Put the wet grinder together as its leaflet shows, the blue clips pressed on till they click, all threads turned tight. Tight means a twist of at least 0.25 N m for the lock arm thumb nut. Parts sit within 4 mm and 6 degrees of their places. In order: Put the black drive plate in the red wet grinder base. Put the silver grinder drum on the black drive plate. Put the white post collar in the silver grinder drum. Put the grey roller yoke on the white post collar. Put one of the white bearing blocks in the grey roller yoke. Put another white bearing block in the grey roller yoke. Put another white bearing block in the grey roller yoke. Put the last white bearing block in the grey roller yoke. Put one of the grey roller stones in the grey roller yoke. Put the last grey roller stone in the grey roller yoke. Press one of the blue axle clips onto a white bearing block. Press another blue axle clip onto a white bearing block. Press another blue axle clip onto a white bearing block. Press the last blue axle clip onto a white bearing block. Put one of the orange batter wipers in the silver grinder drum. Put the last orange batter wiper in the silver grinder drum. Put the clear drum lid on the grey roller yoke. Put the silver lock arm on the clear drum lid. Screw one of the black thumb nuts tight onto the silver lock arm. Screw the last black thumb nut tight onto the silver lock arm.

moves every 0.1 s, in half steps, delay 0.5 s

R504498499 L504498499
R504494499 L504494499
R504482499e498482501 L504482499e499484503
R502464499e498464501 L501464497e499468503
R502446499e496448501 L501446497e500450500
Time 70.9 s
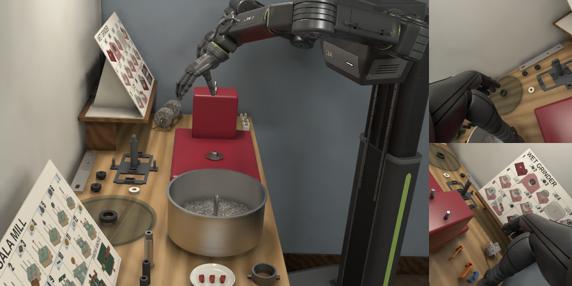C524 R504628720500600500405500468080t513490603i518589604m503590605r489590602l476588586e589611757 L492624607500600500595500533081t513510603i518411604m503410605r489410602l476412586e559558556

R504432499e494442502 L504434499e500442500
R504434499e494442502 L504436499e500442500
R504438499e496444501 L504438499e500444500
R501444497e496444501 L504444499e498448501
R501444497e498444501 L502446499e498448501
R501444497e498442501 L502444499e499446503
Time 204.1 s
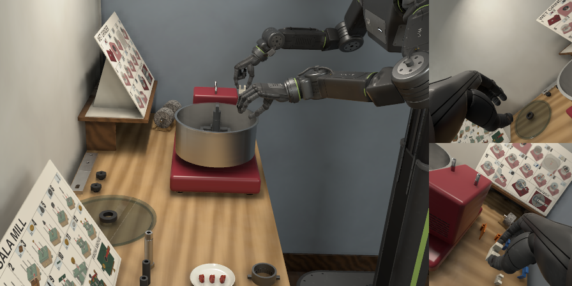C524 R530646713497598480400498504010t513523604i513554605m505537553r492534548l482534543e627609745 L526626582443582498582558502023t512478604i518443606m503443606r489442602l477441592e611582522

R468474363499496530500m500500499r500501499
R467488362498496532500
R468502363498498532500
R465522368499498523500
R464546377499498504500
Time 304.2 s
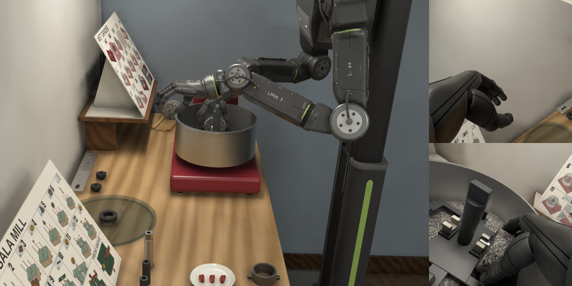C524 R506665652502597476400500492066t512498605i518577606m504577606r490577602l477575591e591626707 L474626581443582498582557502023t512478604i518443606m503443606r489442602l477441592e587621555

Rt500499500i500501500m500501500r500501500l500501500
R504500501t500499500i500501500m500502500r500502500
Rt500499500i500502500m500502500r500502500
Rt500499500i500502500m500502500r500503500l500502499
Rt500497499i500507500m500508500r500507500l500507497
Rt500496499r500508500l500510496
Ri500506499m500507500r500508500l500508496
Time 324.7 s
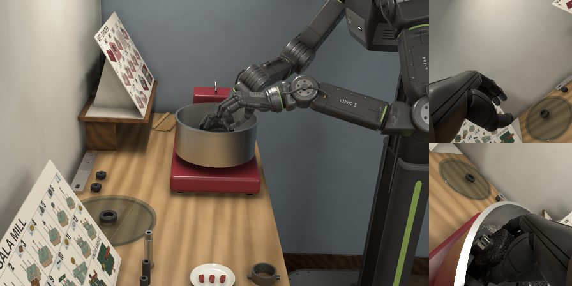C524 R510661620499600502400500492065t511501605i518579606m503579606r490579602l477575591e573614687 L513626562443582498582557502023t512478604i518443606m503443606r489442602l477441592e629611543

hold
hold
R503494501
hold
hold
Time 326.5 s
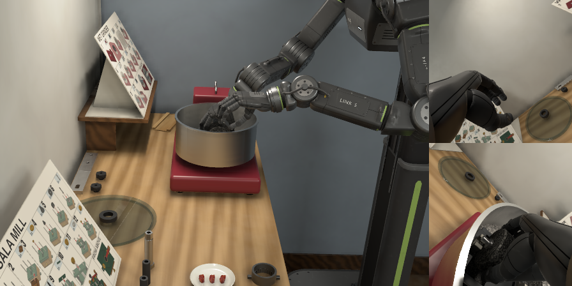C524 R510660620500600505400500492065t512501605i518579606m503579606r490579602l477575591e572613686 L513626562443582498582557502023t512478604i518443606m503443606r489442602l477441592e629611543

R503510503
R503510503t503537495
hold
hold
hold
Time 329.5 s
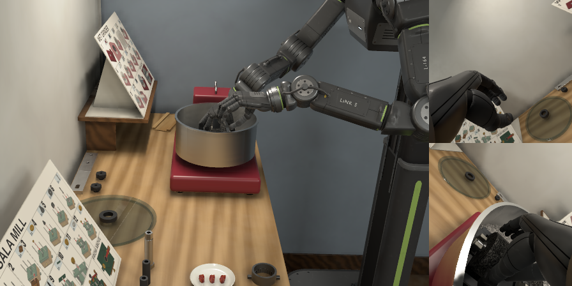C524 R509658620500600505400500492080t513492604i518587605m503587606r489588602l476586587e570612687 L513626562443582498582558502023t512478604i518443606m503443606r489442602l477441592e629611543

hold
Ri499501500m500496500r500499500
Rt500499500i498501500m500479496r500484500l500496502
Rt500498499i496502499m501458480r501460490l502474505
Rt500498499i496502499m501458465r502451469l506451490
Rm501473463r502464456l505452467
Rm501490476r501485467l502473460
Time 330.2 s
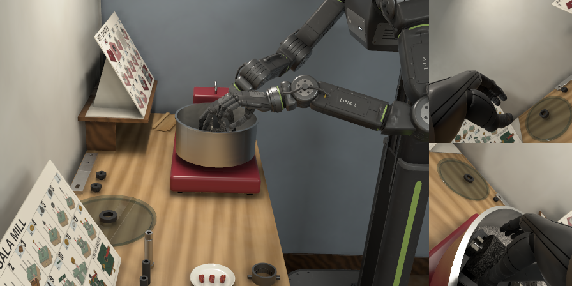C524 R509657620500600505400500492080t513492604i518587605m503586606r489588602l476586587e570612687 L513626562443582498582557502023t512478604i518443606m503443606r489442602l477441592e629611543

Rr501497484
Rm500499496r500499494l501501491
R501496504t500506501i500498500r500500496l501501497
R507478508500500506500t500512501i499493501
R514454512498500513500t500516501i499489501e517514515
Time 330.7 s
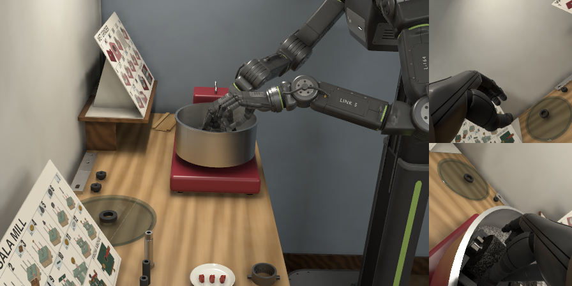C524 R509657620500600505400500492060t513490603i513589604m504538569r491534567l481532569e570612687 L513626562443582498582557502023t512478604i518443606m503443606r489442602l477441592e629611543

R520432517498500521500t500514501i500486501e576548487
R523422526499500523500t500513500i500486500e602558472
R523416535502502527500t500507500i500488500e609556466
R525406545501502531500t500507500i500490500e595542481
R527394554501502537500i500495500e580532500
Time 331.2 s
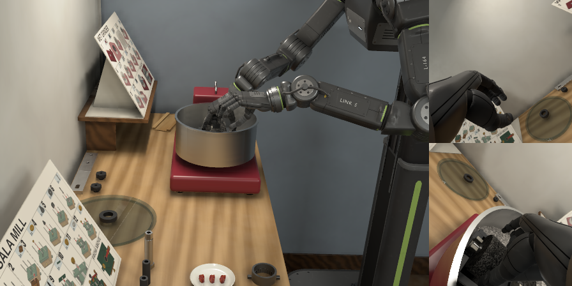C524 R510655621498600505400498492049t513498604i513584605m505537562r491533556l482533550e571613689 L513626562443582498582557502023t512478604i518443606m503443606r489442602l477441592e629611543

R525396572499502538500t500502500i500496500e569528525
R522408591498500534500t500499500i500499500e554522550
R513436615497498518500t501505499i501492499r500500499l500500499
R505464630494496502500t500501500i500499500r500501500l500500499
R496492640495494491500t500506499i500495499
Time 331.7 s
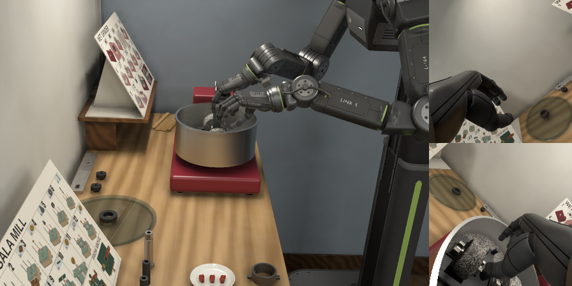C524 R514636627478597504403478491023t513514605i513564605m505537562r491534556l482533550e590623685 L513626562442582498582558502023t512478604i518443606m503443606r489442602l477441592e629611543

R492510643493492485500t499499500i499502500r500500501l500500501
R488520642493492485500t500499500
R488524642493492485500e513474628
R488526642493492485500e512462632
R489526644493494485500r500500499
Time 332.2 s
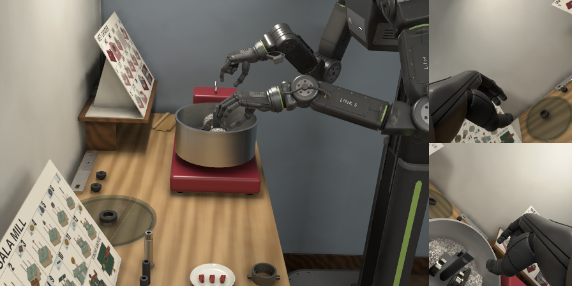C524 R516624646466594501406466491019t513517604i513560605m505537562r492534555l482533550e598626700 L513626562442582498582558502023t512478604i518443606m503443606r489442602l477441592e629611543

R488526642493494483500
R488526642493494483500
R487528640493492483500
R489530640493492485500
R490540635493492485500
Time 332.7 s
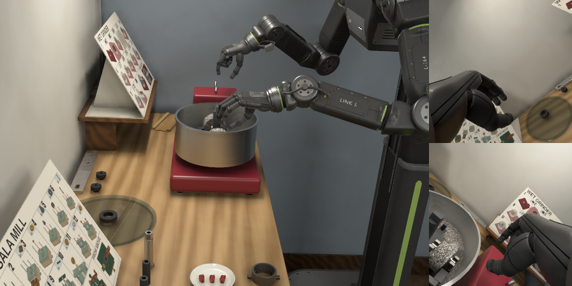C524 R513629675477597494404476486020t513517604i513561605m505537562r492534556l482533551e602621725 L513626562443582498582558502023t512478604i518443606m503443606r489442602l477441592e629611543

R491552631493494485500
R494570621493494485500
R499586609494496487500
R502600594495496489500
R504612580495498491500
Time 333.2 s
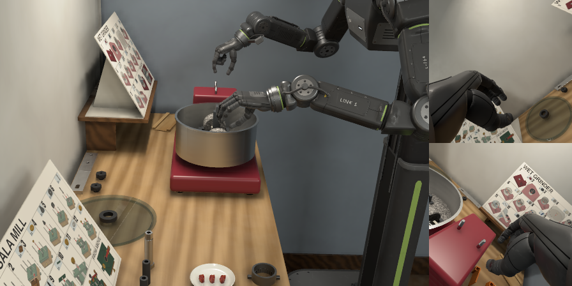C524 R511636706490599488403487481020t513516604i513562605m505537562r492534555l482533551e606610745 L513626562443582498582558502023t512478604i518443606m503443606r489442602l477441592e629611543

R505618570496498493500
R507620563498498492500
R509608554498498494500
R507592544498498494500
R506568532
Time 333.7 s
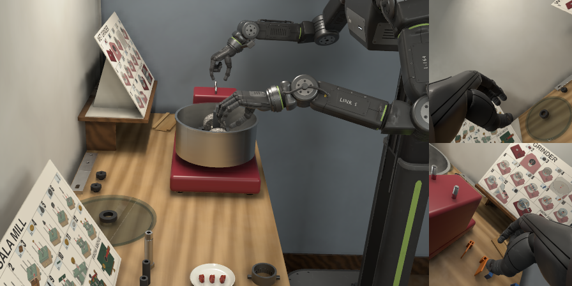C524 R510654728499598483403495478020t513516604i513562605m505537562r492534555l482533551e606605750 L513626562443582498582557502023t512478604i518443606m503443606r489442602l477441592e629611543

R505548522
R504528513501500497500
hold
hold
R502500499500500500500
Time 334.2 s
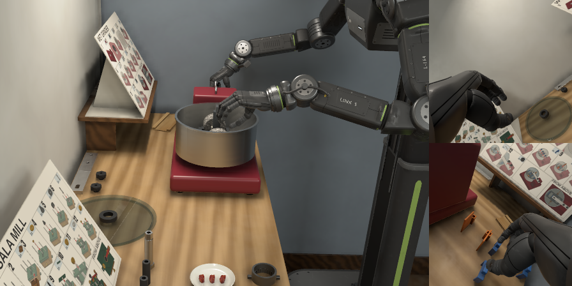C524 R511674739504598480403499476020t513516604i513562605m505537562r492534555l482533551e600608745 L513626562443582498582557502023t512478604i518443606m503443606r489442602l477441592e629611543

hold
hold
hold
hold
hold
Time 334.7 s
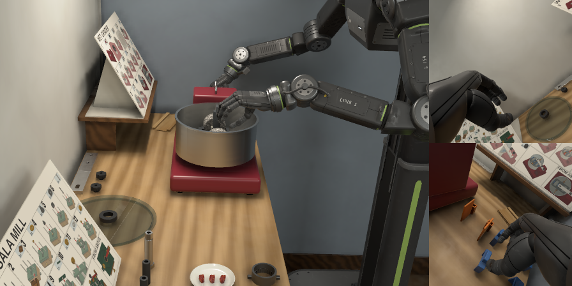C524 R512679741505598480403500476020t513516604i513562605m505537562r492534555l482533551e599609743 L513626562443582498582557502023t512478604i518443606m503443606r489442602l477441592e629611543

R503498497
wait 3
R499516498
R499534498t500503500i500499500
R497548497i500498500l500500499
R497548499t501508499i501493499m500500499r500500498l500500498
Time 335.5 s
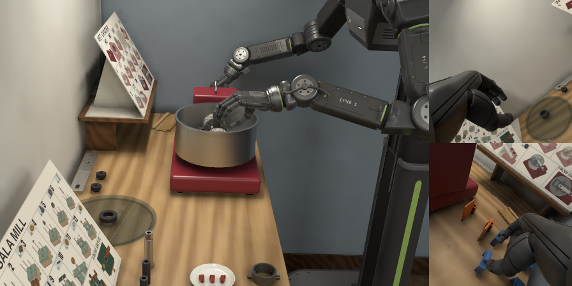C524 R512679741505598480403500476020t513516604i513562605m505537562r492534555l482533551e599609743 L513626562443582498582557502023t512478604i518443606m503443606r489442602l477441592e629611543

R497540499t500504500i500497500m500500501r500500501l501500500
R500528500t500503500i500497500r500500501
R500516500t499502501i499498501m500500501r500500501l500500501
R502508499t500503500
Rt500504500i500496500
Rt500505500i501495500
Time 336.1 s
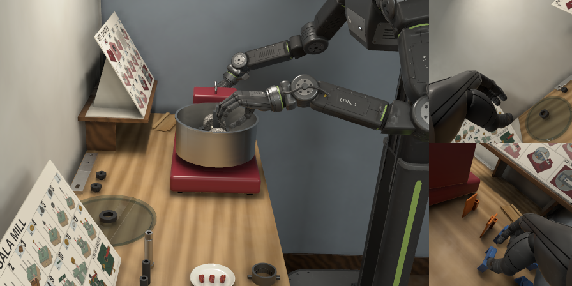C524 R511687740505598479403500476013t513521604i513558605m505537561r492534554l482533549e594611738 L513626562443582498582557502023t512478604i518443606m503443606r489442602l477441592e629611543

Rt499500500i500496500
Rt500504499i501494499m500500499
Rt501510496i502489496m500500497r500500498l501500498
Rt502516495i502486495
R501486497m500500497r500500497
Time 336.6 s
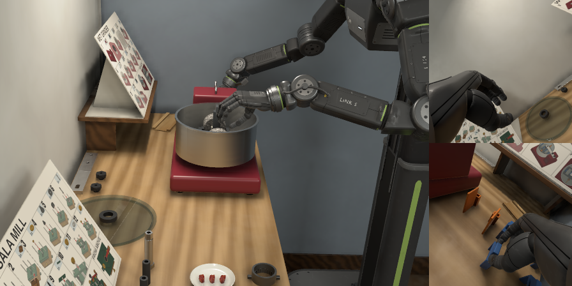C524 R511690740505598480403500476008t513525605i513555606m505536562r492534556l482533550e592611737 L513626562443582498582557502023t512478604i518443606m503443606r489442602l477441592e629611543

R502462493i502486495m500500497l501500498
R502432479501498502500r500500498
R503406457499498504500m500500497r500500498l500500498
R506390433500500506500
R506382420498500507500m500500498r500500498l500500498
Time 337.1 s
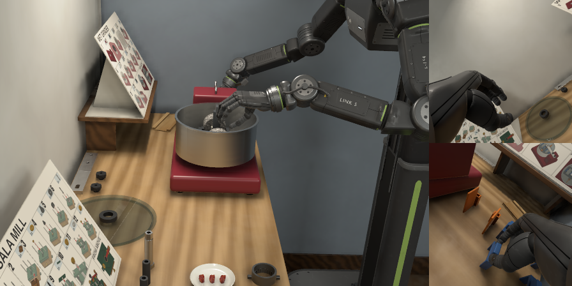C524 R511689740505598480403500476006t513526604i513553605m505537560r492534554l482533548e592611737 L513626562443582498582557502023t512478604i518443606m503443606r489442602l477441592e629611543

R507378414498500507500t502515495m500500498r500500498
R504376413498500507500
R504376413498500507500m500501498r500501498l500501498
R505376415498502507500
R505376417498502507500e496500499
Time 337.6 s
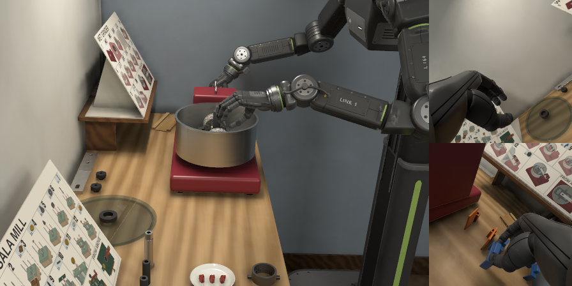C524 R511672732502598481403498476006t513526604i514553605m505537556r492533551l482533546e603609745 L513626562443582498582558502023t512478604i518443606m503443606r489442602l477441592e629611543

R505376417e485504492
R505376415498500507500r500501499l500501499
R505378415498500507500
R503384411498500507500
R504394400498500507500e436490491
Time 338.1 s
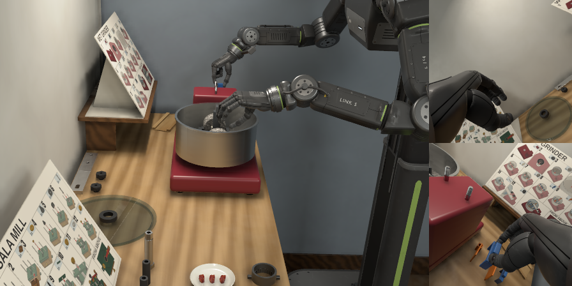C524 R511644712497598480403492477007t513526604i514553605m505538553r492534548l482534543e607606748 L513626562443582498582557502023t512478604i518443606m503443606r489442602l477441592e629611543

R505420387497502505500t502515495r499501499e422480491
R505456375497508499500e413478483
R503500369498512494500e414486466
R501538370497514490500e420494454
R502564372497514490500e430502444
